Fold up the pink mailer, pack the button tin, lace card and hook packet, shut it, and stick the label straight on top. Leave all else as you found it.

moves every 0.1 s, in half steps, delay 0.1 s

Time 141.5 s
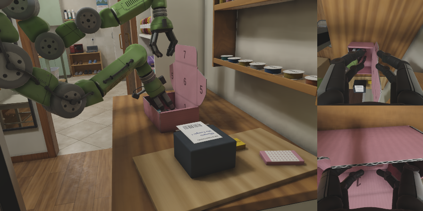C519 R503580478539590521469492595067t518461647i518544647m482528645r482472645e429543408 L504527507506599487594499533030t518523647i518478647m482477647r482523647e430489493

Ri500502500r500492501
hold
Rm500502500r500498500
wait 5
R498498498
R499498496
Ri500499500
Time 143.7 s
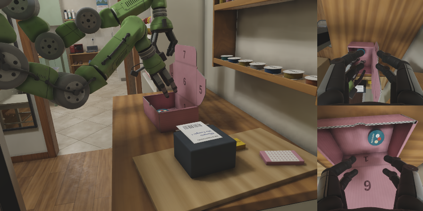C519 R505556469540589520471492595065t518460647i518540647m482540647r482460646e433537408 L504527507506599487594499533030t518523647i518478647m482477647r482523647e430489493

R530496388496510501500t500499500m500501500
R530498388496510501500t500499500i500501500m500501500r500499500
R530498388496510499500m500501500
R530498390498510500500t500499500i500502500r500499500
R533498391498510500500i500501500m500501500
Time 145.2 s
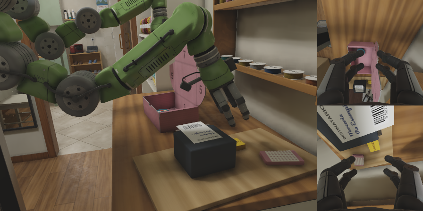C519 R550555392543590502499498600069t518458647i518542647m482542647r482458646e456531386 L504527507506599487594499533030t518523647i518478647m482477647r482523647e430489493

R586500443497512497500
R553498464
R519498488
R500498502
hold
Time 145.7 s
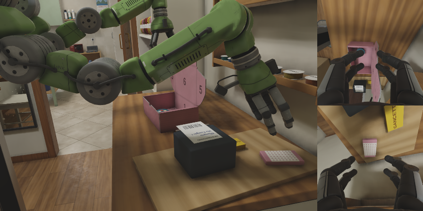C519 R565556382543590498506500600069t518458647i518542647m482542647r482458646e465526383 L504527507506599487594499533030t518523647i518478647m482477647r482523647e430489493

hold
hold
hold
R499500504
R497498503
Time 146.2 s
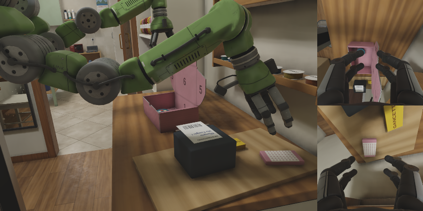C519 R565555382544590498506500600069t518458647i518542647m482542647r482458646e465526383 L504527507506599487594499533030t518523647i518478647m482477647r482523647e430489493

hold
hold
hold
R512528501
R527558498
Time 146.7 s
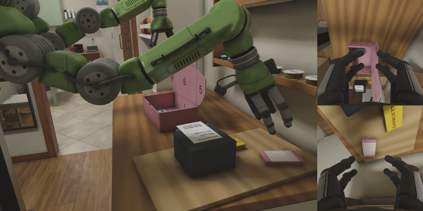C519 R565555382544590498506500600069t518458647i518542647m482542647r482458646e465526383 L504527507506599487594499533030t518523647i518478647m482477647r482523647e430489493

R533572497
R531568496
R527560498
R523552499
R518540500
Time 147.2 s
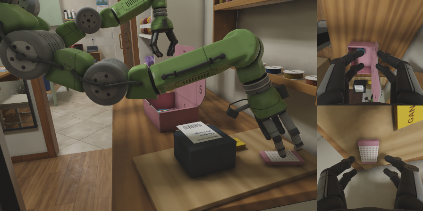C519 R574573382543590498506500600069t518457647i518542647m482542647r482458646e470526383 L504527507506599487594499533030t518523647i518478647m482477647r482523647e430489493

R513528499
R504514499
hold
hold
Rt500503500i500497500m500497500r500503500
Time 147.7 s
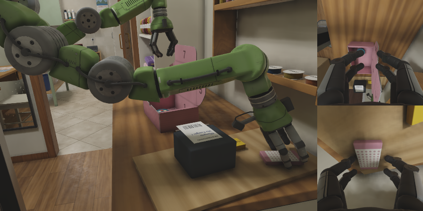C519 R576578382544590498506500600069t518457647i518542646m482542647r482458646e471525383 L504527507506599487594499533030t518523647i518478647m482477647r482523647e430489493

Rt500508500i500491500m500492500r500509500
Rt500512500i500488500m500488500r500512500
Rt500512500i500488500m500488500r500512500
Rt500512500i500488500m500488500r500512500
Rt500511500i500488500m500489500r500511500
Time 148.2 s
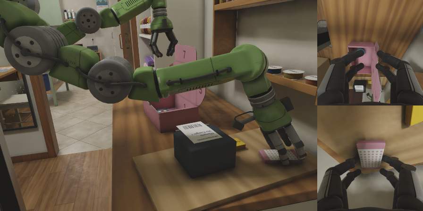C519 R576578382544590498506499600049t518470647i518535647m482529647r482471646e471525383 L504527507506599487594499533030t518523647i518478647m482477647r482523647e430489493

Rt500503499i500493499m500496499r500503499
Rt500506497i500485496m500493497r500506497
Rt500510496i500479495m500490496r500510496
hold
Rt500514497i500479496m500491498r500509498
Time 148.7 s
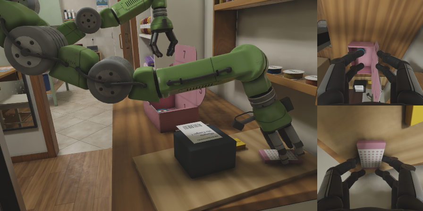C519 R576578382544590498506499600047t518471646i518534646m482516643r482484643e471525383 L504527507506599487594499533030t518523647i518478647m482477647r482523647e430489493

Rm500495499
hold
hold
hold
R482466500
R465432501
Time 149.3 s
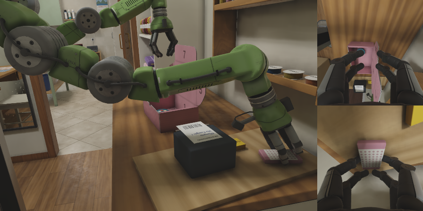C519 R576578382544590498506500600047t518472647i518534647m482511642r482489642e470526383 L504527507506599487594499533030t518523647i518478647m482477647r482523647e430489493

R458408503
R454406507
R443414517498498500500
R430432530498494502500
R416458548498490502500
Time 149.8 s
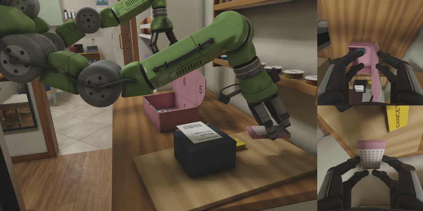C519 R565559383545589497505500600047t518472647i518534647m482511642r482489642e464528384 L504527507506599487594499533030t518523647i518478647m482477647r482523647e430489493

R408480558498488502500
R405494564498486502500
R405496564498486500500
R406496566498486500500
R408496568498486502500
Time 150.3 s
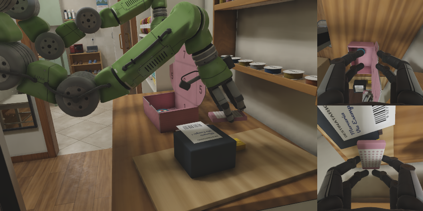C519 R543554397545589500495502600047t518472647i518534647m482511642r482489642e448535388 L504527507506599487594499533030t518523647i518478647m482477647r482523647e430489493

R415496574498486502500
R421498581498486502500
R432500590498486502500
R444502599500488502500
R455502605500488500500t500511497i500482496m500503501r500497501
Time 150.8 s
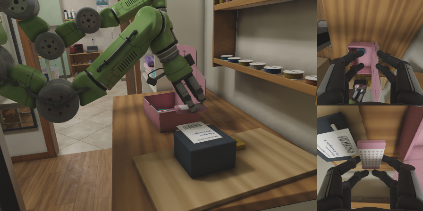C519 R521554420544590504482505598046t518472647i518534647m482511642r482489642e432539393 L504527507506599487594499533030t518523647i518478647m482477647r482523647e430489493

R465502607500488500500t500507498i500487498m500508502r500492503
R469502608500490500500t500506499i500489498m500509503r500491503
R471504606500490500500t500508498i500487497m500505501r500495501
R472510604500490500500t500510498i500485497m500499500r500500499
R473522597500490500500t500511497i500484497m500496499r500503499
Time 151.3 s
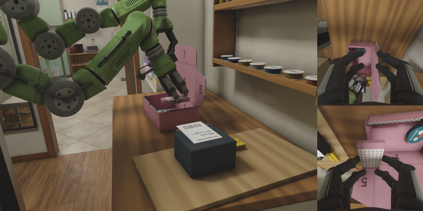C519 R512555448544590507473506596047t518471647i518534647m482519644r482481644e433538403 L504527507506599487594499533030t518523647i518478647m482477647r482523647e430489493

R480546565500492500500t500513497i500482497m500495499r500505499
R489570530t500514496i500480496m500495498r500505499
R496584507i500479495m500495498r500505498
R498584498r500503499
R499568496
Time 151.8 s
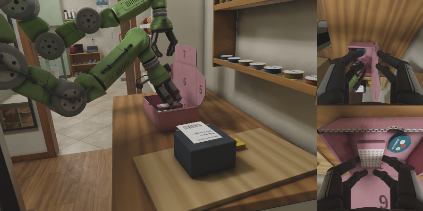C519 R509569460543590508469507595047t518471647i518534647m482513643r482487643e431542405 L504527507506599487594499533030t518523647i518478647m482477647r482523647e430489493

R498550498t500510497i500484497m500499500
R498526500t500503499i500495499m500501500
Rt500499500i500501500r500499500
Rt500499500m500503500r500498500
Rt500499500i500502500m500503500r500497500
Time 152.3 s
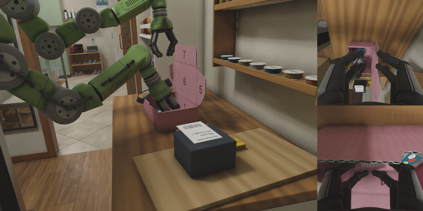C519 R509580460543590508469506595049t518469647i518535647m482512642r482488642e429545403 L504527507506599487594499533030t518523647i518478647m482477647r482523647e430489493

Rt500498500i500503500m500504500r500496500
Rt500495500i500506500m500509502r500491502
Rt500492500i500510500m500518504r500481504
Rt500495500i500511500m500518504r500481504
Rt500499500i500510500m500514502r500486502
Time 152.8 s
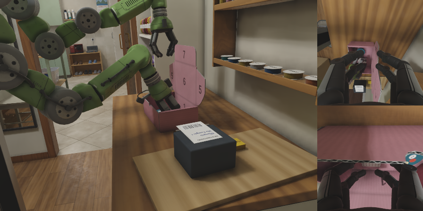C519 R509580460543590508469506595062t518463647i518540647m482525645r482475645e429545403 L504527507506599487594499533030t518523647i518478647m482477647r482523647e430489493

Rm500508501r500492501
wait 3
Ri500502500m500501500
Ri500501500
hold
Ri500500499
Ri500499500
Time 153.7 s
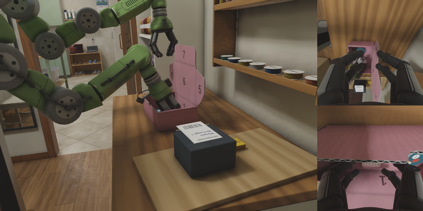C519 R509580460543590508469506595067t518463647i518546646m482537647r482464647e429545403 L504527507506599487594499533030t518523647i518478647m482477647r482523647e430489493

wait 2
R499498496i500498501
R499500494
R499500496
Ri500497500
Ri500495500
hold
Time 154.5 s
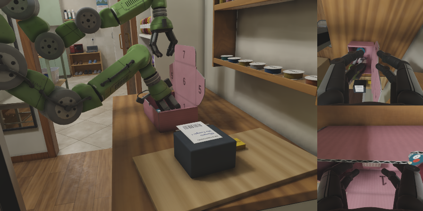C519 R509580459543590508469506595066t518463647i518545647m482537647r482464647e429545402 L504527507506599487594499533030t518523647i518478647m482477647r482523647e430489493

R498478498i500495500
R498440498i500495500
R500410498i500495500
R498400498
R504412480500500502500
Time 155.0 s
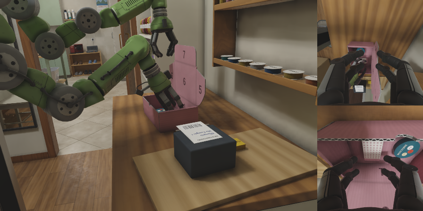C519 R509570459544590508469506595060t518463647i518539647m482537647r482464647e430543404 L504527507506599487594499533030t518523647i518478647m482477647r482523647e430489493

R513432450499500506500
R519458422498500510500t500499500m500501500r500499500
R522480405498502512500
R524492397498502512500
R526496395498500512500
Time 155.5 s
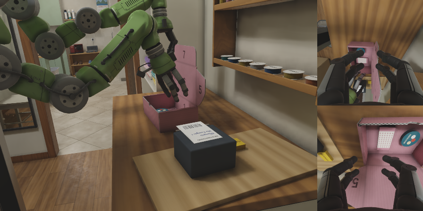C519 R513555442537592508469505595059t518463647i518537647m482537647r482463647e435537400 L504527507506599487594499533030t518523647i518478647m482477647r482523647e430489493

R528496398497500514500i500501500r500499500
R532496398495500513500
R543496405495502513500
R556498412497502516500
R568500422496500518500
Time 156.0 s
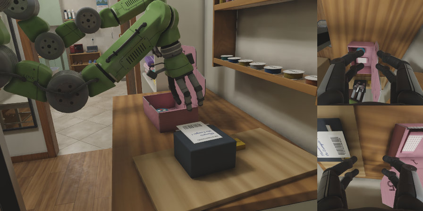C519 R522554416526596506469503595059t518462647i518538647m482537647r482462647e444531393 L504527507506599487594499533030t518523647i518478647m482477647r482523647e430489493

R581500435496500520500
R589502445496500520500e596434492 Le504502501
R594502452496500518500
R573502466497502514500
R536500483
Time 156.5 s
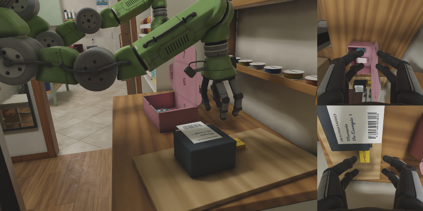C519 R542555402509600503468500595059t518462647i518538647m482537647r482462647e464518390 L504527507506599487594499533030t518523647i518478647m482477647r482523647e430490493

hold
hold
hold
hold
hold
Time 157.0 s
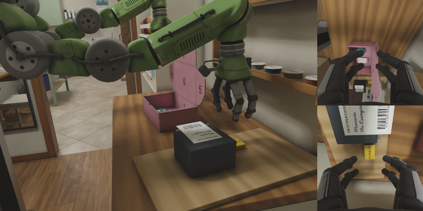C519 R547555400506600503469500595060t518462647i518538647m482537647r482462647e469515390 L504527507506599487594499533030t518523647i518478647m482477647r482523647e430490493

R499500504
R497498503
hold
hold
hold
